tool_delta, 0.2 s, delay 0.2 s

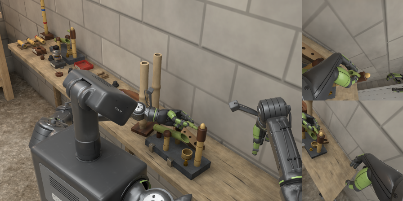R 364 660 798, -2 100 -3, 43 4 90, 46, tips 15 16 124, 24 77 125, 6 77 125, -10 40 66, -22 39 60. L 184 764 1054, 66 -5 -75, -73 -23 -64, 9, tips 15 -29 124, 24 -52 126, 6 -55 125, -10 -42 59, -22 -41 54. Base. Camera 971, 2 53 85, 100 -4 0

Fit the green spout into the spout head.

R500500500500500500499t500500500i500501500m500500500r500500500l500500500 L499500507500500500491t500494498i499503499m500503498r500500500l500500500 B500500500
